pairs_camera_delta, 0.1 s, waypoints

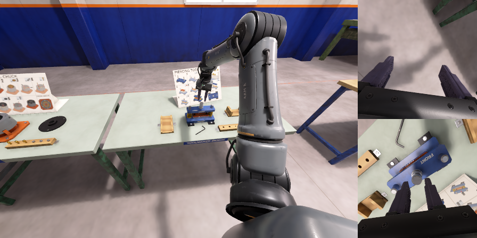R 155 -137 793, 0 73 68, -95 -21 23, 31. L -356 608 465, -15 48 87, 61 -65 46, 94. Base. Head -73 43. Camera 1506, 0 -73 -68

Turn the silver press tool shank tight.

R: position x=+1 y=+0 z=+2 rotation rx=+0.0 ry=-24.5 rz=-23.1 | L: position x=+0 y=+0 z=+0 | base forward=+1 left=+0 turn_left=+0.0 | head pan=+0.1 tilt=+0.1
